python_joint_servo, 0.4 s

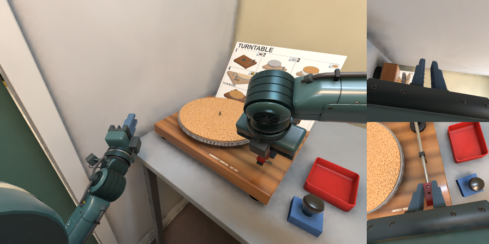R joints 112 11 -101 103 79 -89 -70, 473 -7 127, 51 -16 -84, -31 -95 -1, 17. L joints -16 18 9 133 -44 -31 -30, 453 379 115, 91 37 21, -21 -3 98, 14. Torso joints 245. Base. Head 26 34. Camera 109 39 412, 75 36 -55, 43 -90 0
right.servo_j([1.958, 0.188, -1.768, 1.792, 1.378, -1.550, -1.230])
right.gripper.move(0.017)
left.servo_j([-0.272, 0.313, 0.149, 2.314, -0.776, -0.544, -0.532])
left.gripper.move(0.014)
torso.move(0.245)
base.move(0.000, 0.000, 0.000)
head.move(0.448, 0.587)

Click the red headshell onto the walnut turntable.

right.servo_j([1.940, 0.183, -1.781, 1.797, 1.358, -1.540, -1.214])
right.gripper.move(0.001)
